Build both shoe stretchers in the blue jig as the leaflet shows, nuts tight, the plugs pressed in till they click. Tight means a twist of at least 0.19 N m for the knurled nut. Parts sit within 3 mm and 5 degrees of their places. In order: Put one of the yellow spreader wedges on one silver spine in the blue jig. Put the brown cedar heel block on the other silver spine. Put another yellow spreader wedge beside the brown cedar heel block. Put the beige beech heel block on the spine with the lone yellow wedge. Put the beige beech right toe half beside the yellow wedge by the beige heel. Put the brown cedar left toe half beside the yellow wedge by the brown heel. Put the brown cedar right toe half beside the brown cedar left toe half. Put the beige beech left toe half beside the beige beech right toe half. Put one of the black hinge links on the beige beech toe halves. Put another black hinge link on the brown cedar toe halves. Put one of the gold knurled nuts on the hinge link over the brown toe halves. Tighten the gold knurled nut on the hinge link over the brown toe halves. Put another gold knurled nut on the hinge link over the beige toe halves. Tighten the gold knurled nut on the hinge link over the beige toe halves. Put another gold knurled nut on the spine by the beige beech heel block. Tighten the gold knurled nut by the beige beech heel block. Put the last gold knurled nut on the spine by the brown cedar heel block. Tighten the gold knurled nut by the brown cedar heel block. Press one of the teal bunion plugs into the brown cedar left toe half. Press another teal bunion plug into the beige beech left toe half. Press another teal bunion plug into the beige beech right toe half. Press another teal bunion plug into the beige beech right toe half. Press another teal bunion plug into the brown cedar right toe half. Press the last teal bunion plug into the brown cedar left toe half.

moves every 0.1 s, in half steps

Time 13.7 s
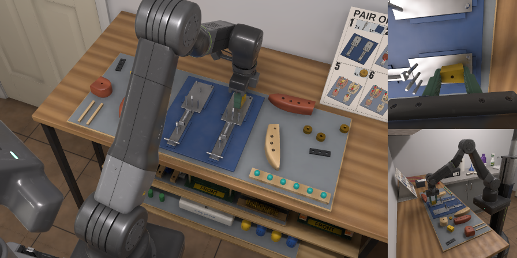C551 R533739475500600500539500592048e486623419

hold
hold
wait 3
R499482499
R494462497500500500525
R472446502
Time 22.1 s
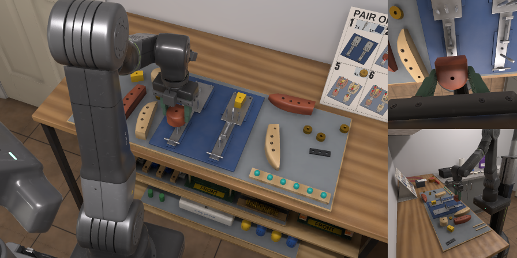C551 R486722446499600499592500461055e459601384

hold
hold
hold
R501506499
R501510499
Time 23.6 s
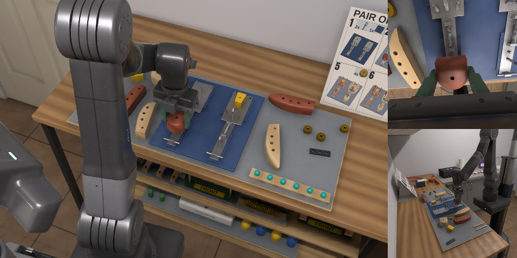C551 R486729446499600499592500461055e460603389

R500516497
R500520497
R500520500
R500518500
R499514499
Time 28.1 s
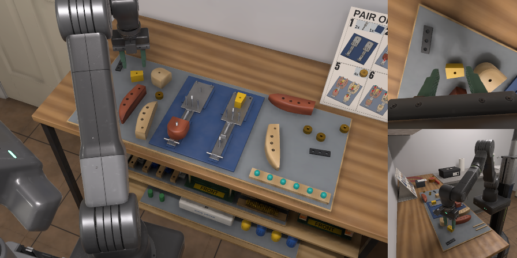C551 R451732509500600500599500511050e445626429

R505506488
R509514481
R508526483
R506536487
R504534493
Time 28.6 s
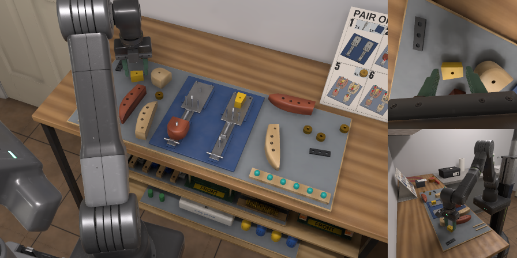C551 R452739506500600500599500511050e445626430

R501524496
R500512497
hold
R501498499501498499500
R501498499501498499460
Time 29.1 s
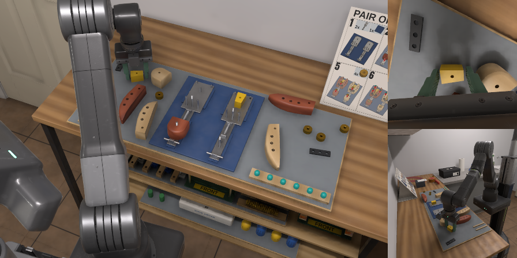C551 R452742505500600500599500511050e445627431

R501498499500500500460
R501498499500500500460
R501498499500500500460
R500498497500500500490
R500498497500500500490
R500498497500500500490
R501498499
hold
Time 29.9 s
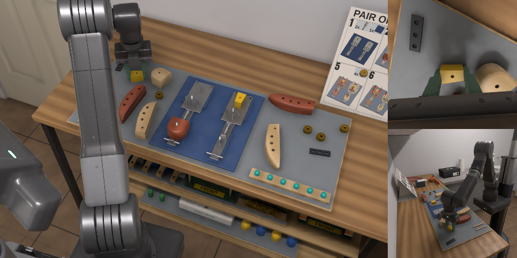C551 R452742506500600500599500511039e445627431

hold
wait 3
R501478499
R505458497500506500500
R525440487500528500500
R546434482500552500500
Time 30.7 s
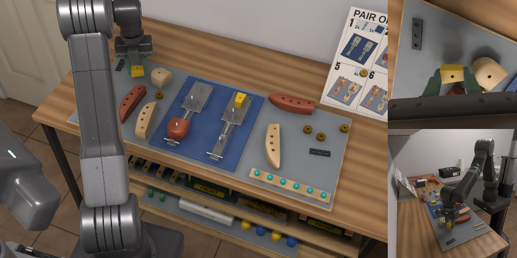C551 R454734505501600500600499502039e446624428

R560446478500568500500
R565466475500574500500
R565482475500576500500
R565488475500576500500
R567494476500576500500
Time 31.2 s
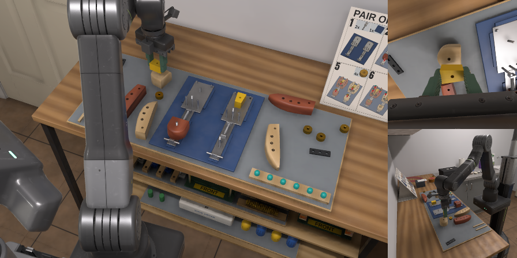C551 R472725499500600500578500437039e455618421

R567498476500576500500
R565502475500576500500
R565504475500576500500
R565508475500576500500
R564512477499574499500
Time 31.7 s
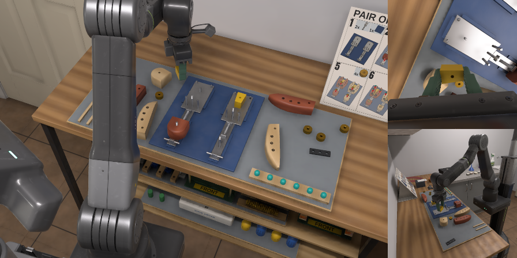C551 R490726492499600500515500401039e463617419

R560516478499570499500
R554520479501564499500
R540518482501548499500
R525514490500530500500
R510508495500514500500
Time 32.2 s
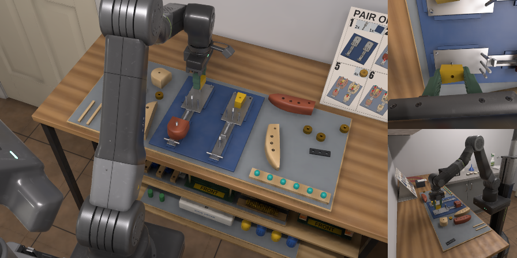C551 R503731488500600499464499407039e470619420

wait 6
R499498499
hold
hold
hold
R499504499
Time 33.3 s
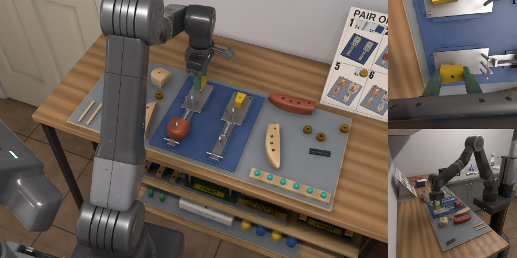C551 R503732488500600500462499407039e470619420

R499510499
R499512499
R501510499
R500510497
R500510497
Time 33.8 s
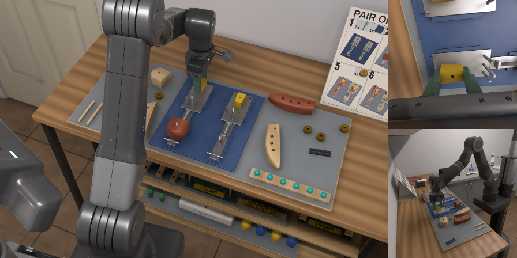C551 R503735488500600500462500407039e470620422

R499512499
R499516499
R500514497
R500510497
hold
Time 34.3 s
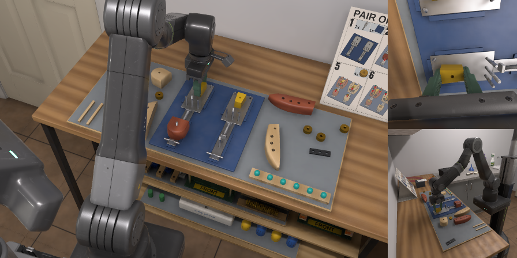C551 R503738488500600500462500407039e471622423

hold
R499502499500500500510
hold
hold
hold
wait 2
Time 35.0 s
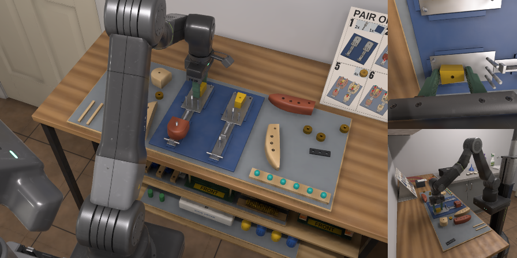C551 R503739488500600499462499407049e470622424

hold
hold
R501478499
R496456502501502499525
R468444514501508499500
R438446530500512500500
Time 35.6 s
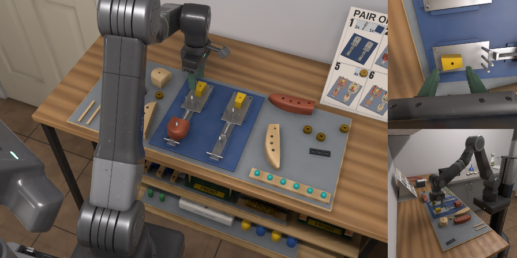C551 R499730490500600500459500409061e468619421

R413462546500516500500
R398482554500522500500
R395498554500522500500
R406508548501518501500
R432514533501514501500
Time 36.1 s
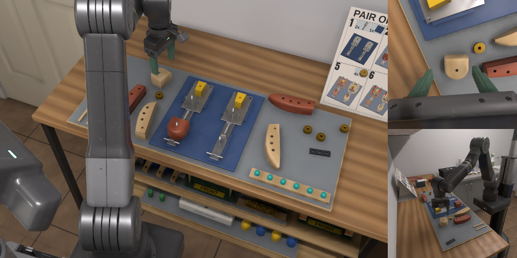C551 R473728504500600500443500418074e456622425

R460514521500510500500
R482508508
R496502502501500501500
hold
hold
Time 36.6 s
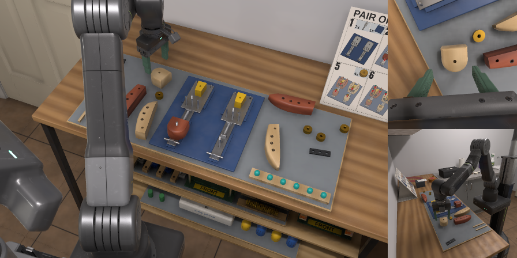C551 R469729506500600500441500420074e453624428

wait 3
R503498497
hold
hold
R500498497
hold
R501504496
R503514494
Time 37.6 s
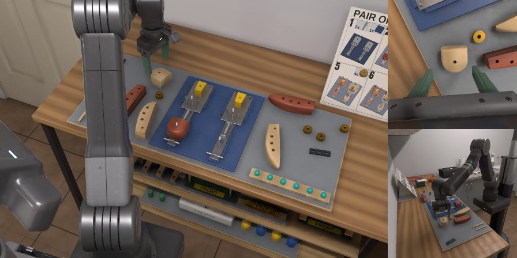C551 R469730506500600500441500420074e453624428

R505526488500498500500
R506540484
R508540485500498500500
R507530490
R504516493
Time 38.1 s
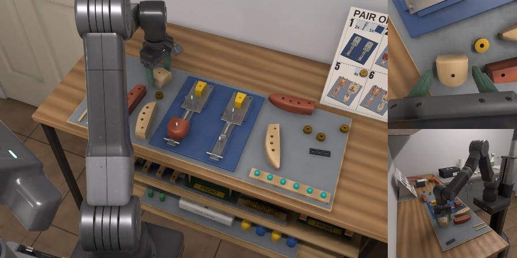C551 R471739503500600500442500419074e454626430

hold
hold
R500498497500498500460
R500498497500498500460
R500498497500500500460
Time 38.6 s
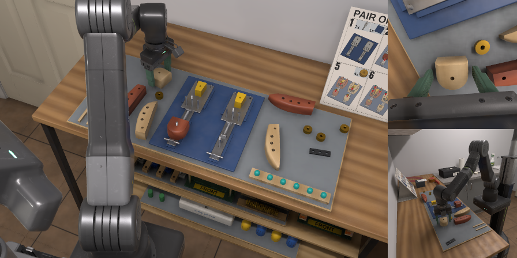C551 R471740503500600500443500418074e454626430

hold
hold
R500500500500500500460
R500500500500500500490
R501500499500500500490
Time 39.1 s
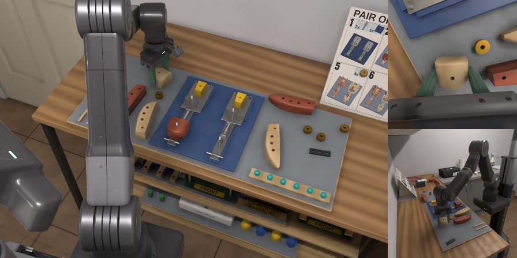C551 R471740503500600500442500418055e454626431

R500500497500500500490
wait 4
R500482497
R504462493501496501500
R520442472501480501500
R535434446500460500500
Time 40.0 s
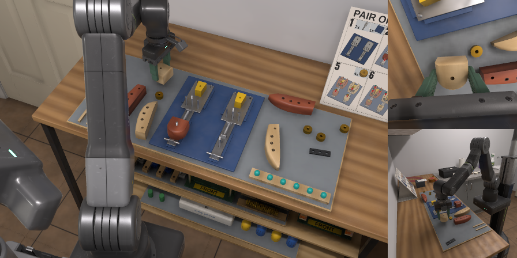C551 R474731499500600500452500412055e455622426

R548438425500446500500
R558448415500438500500
R559458410499434499500
R560466409499430499500
R561472407499430499500
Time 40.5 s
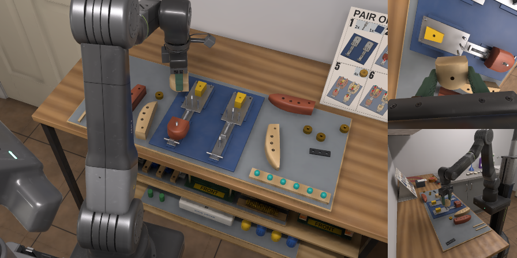C551 R489719475500600500512500401055e461609405

R563476406499430499500
R563482403499428499500
R563488403499428501500
R563496403500428500500
R563506406499428499500
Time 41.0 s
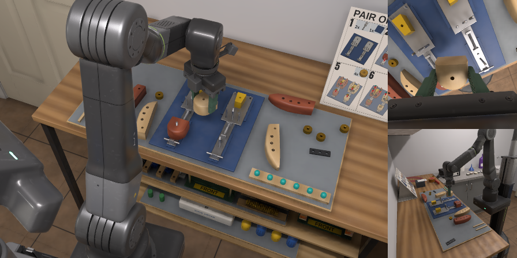C551 R507716449500600501572501431055e465603388

R556516413499434499500
R548524425499444499500
R534526447499460499500
R521522471499476499500
R509512487
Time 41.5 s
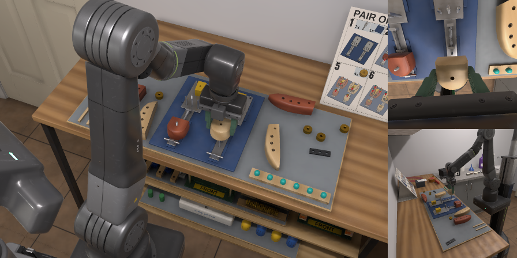C551 R517722434500600499593500464055e469602383

hold
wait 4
R497500500
hold
R497500500
hold
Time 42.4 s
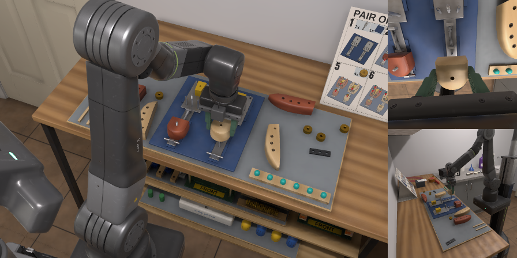C551 R516722434500600499593500464055e469602384

hold
R499504499
R499510499500502500500
R499510499
R500508500
R500510500
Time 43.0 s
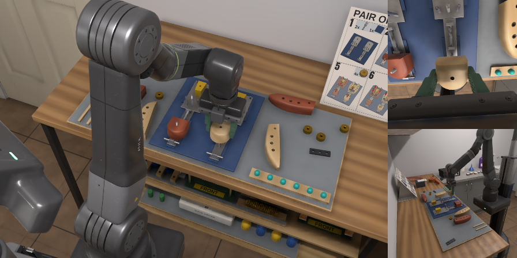C551 R516724434500600499593500463055e470603385

R499512499
R499512499
R499510499
R499508499
R499508499
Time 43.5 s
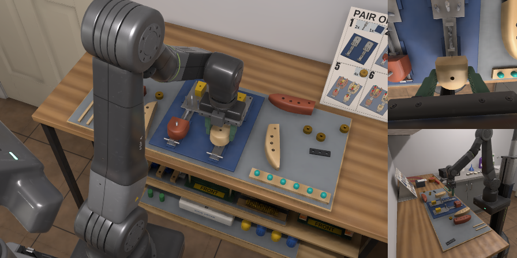C551 R516728434500600499593500463055e471603387

R499508499
R499510499
R500514500
R500520500
R499520499
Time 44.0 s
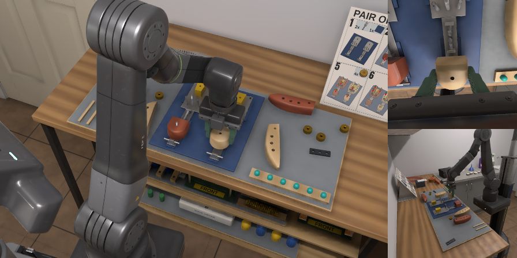C551 R516732434500600499593500463055e473604390

R499518499
R499514499
R499512499
R499512499
R499510499
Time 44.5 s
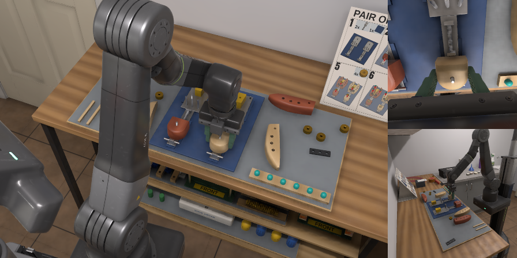C551 R516736434500600499593500463055e474606393

hold
R500502500
hold
hold
R499502499500500500510
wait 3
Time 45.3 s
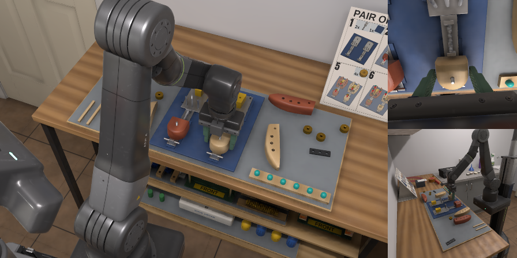C551 R516737434500600500593500463065e475606394

R500500500
hold
hold
hold
R499480499
R501460499500504500491
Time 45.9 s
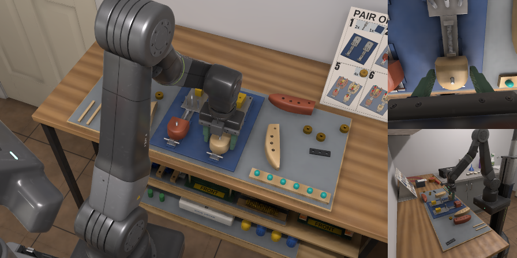C551 R516736434500600499593500463065e474606393

R507452498501518499500
R516454501500538500500
R524468503500556500500
R531484504500570500500
R534492504500576500500
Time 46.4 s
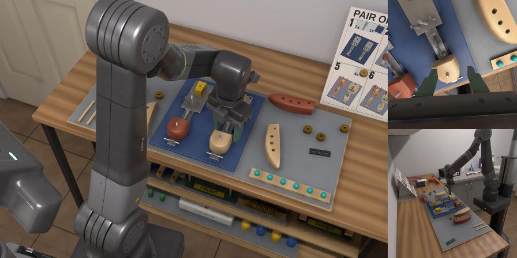C551 R522726435500600500570500429056e473604388

R533496502500576500500
R533498502500576500500
R534498504500576500500
R534498504500576500500
R533500502501576499500
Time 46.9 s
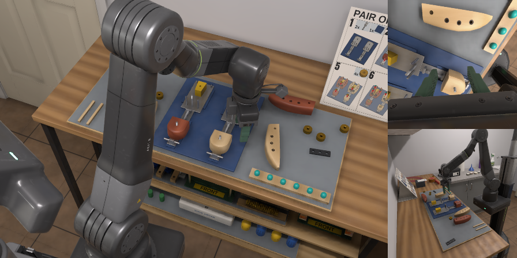C551 R532725436499600500504500400056e478606391

R533502502501576499500
R531502504500576500500
R534502504500576500500
R533502502500576500500
R533504502500576500500
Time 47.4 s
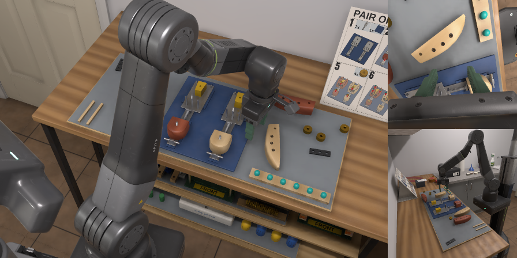C551 R541726437499600500436500423056e484609394

R533506502499576499500
R531508504500576497500
R531508504501576499500
R530508503500572500500
R527510503500564500500
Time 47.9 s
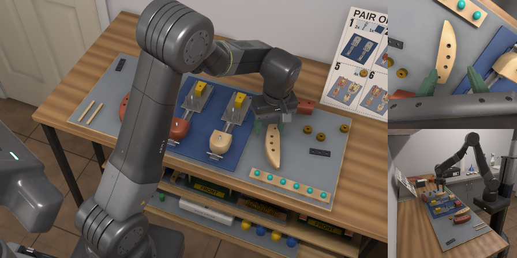C551 R551728438500600500401500485056e491612397

R520510502500546500500
R511506499501530499500
R504502498501514499500
hold
R497498500500500500500
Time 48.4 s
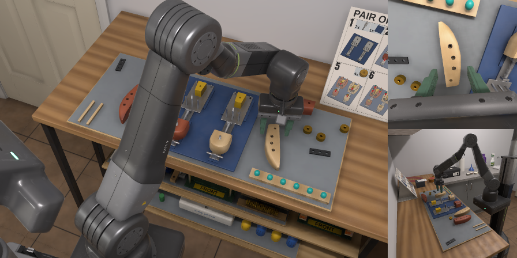C551 R554730438500600500401500511056e493614399

hold
R497500497
R497510497
R497522497
R499534499
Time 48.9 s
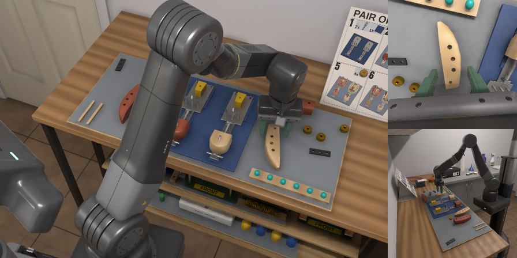C551 R554733438500600500401500511056e494615400

R499538499
R499530499
R499518499
R499506499
hold
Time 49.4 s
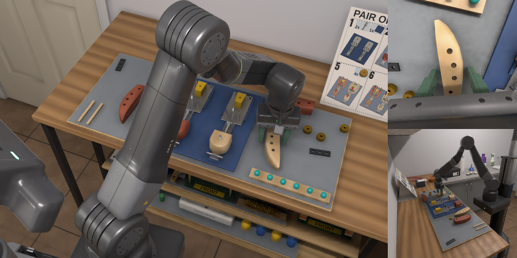C551 R554740438500600500401500511056e497617403

R496498499499500499460
R496498499499500499460
R499498499500500500460
R499498499500500500460
R499498499500500500490
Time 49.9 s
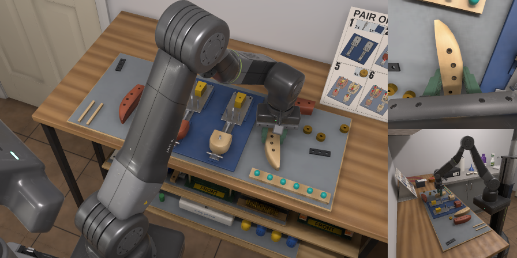C551 R554740438500600499401500511037e497618403

R497498497500500500490
R497498497500500500490
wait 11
R496478499501496499500
R494458500501488499500
R489450509500464500500
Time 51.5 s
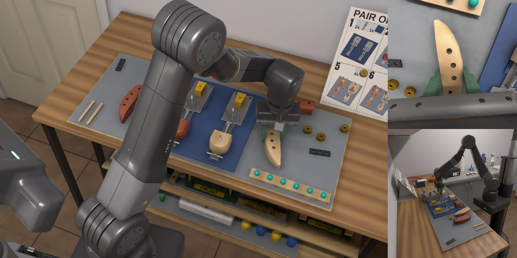C551 R553736438501600500400501507037e495615401

R485454519500440500500
R483460525500428500500
R481466524500424500500
R481472524500424500500
R481474524500424500500
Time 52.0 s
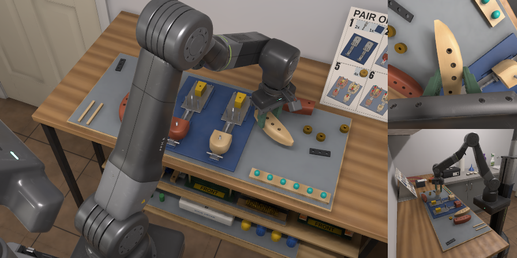C551 R549726445501600500418500443037e489613399

R480478522500424500500
R480480522500424500500
R481482524500424500500
R481484524500424500500
R481486524500424500500
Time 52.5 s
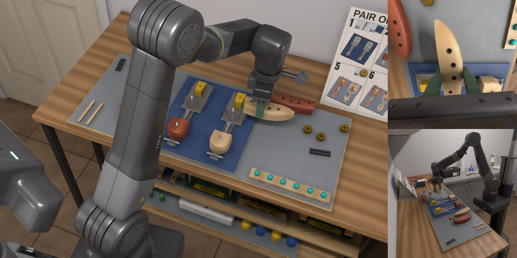C551 R545721452500600500477500403037e486612400

R481488524500422500500
R481490524500422500500
R481492524500424500500
R480496522500424500500
R481500521500424500500
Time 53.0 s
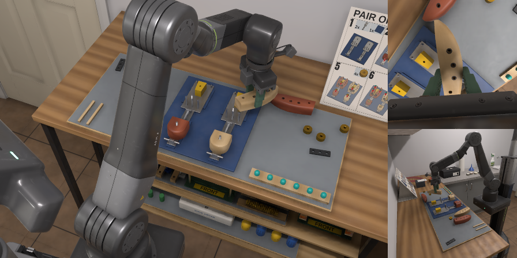C551 R540719459500600500549500413037e484612403

R483506519500428500500
R485512519500436500500
R489514515500452500500
R492512509501470501500
R495506503501486501500
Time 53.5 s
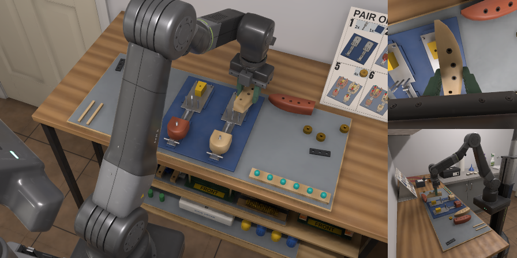C551 R537722464500600500586500449037e483614406

R497502500501496499500
hold
R497498497500500500500
hold
R500510497
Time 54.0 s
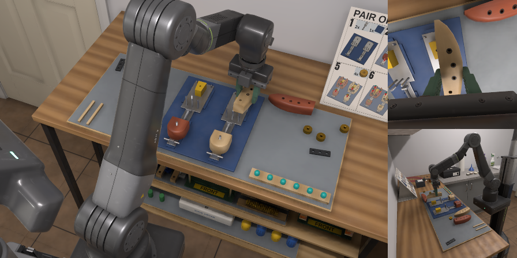C551 R536723464500600500587500451037e483614406

R501520499500498500500
R500520500
R499514499
R497510497
R497512497
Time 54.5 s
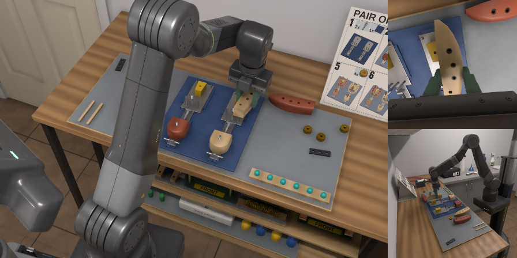C551 R537728464500600500588500452037e485616409

R499516499
R499518499
R499520499500498500500
R497520500500496500500
R497516500500496500500
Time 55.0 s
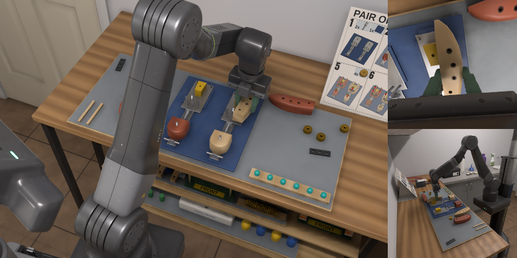C551 R536733464500600500588500453037e486618411

R499512499
R499512499
R499514499
R499508499
hold
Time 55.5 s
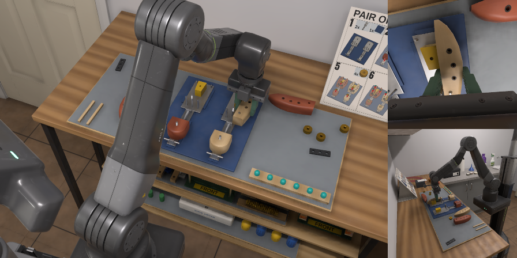C551 R536737464500600500589500454037e487619413

hold
R497500497500500500510
hold
hold
hold
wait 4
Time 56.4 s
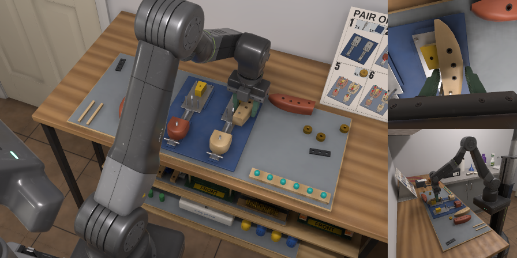C551 R536737464499600500589500454047e487619413

R499478499
R503460500500496500509
R517452502500478500500
R534454507500458500500
R549466509500440500500
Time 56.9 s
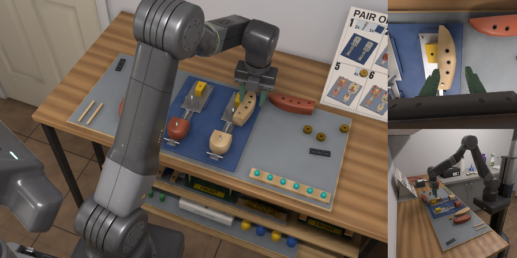C551 R542727465499600500597501476051e487617410

R557482508500428500500
R560494511501424499500
R560498511501424499500
R560500511500424500500
R561502509500424500500
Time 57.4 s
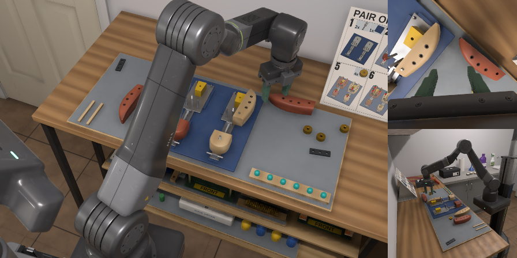C551 R559726468499600500589501546056e496624414

R560504511501424499500
R560506511501424499500
R556512510501428499500
R550514507501436499500
R536512505499452499500
